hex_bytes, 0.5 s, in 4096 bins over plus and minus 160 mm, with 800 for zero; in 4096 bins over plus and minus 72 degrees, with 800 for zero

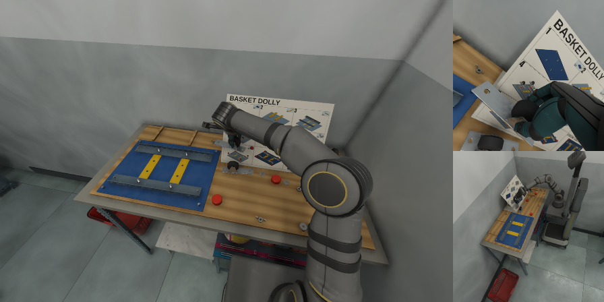R 32 464 512, -1 100 -2, 45 2 89, 23, tips 12 21 104, 19 56 105, 4 56 105. Base. Head 11 45. Camera 1495, 0 71 71, 100 0 0

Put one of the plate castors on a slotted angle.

D4570EA0B8047F36B4E6A800800800800800800800800800800800800800800
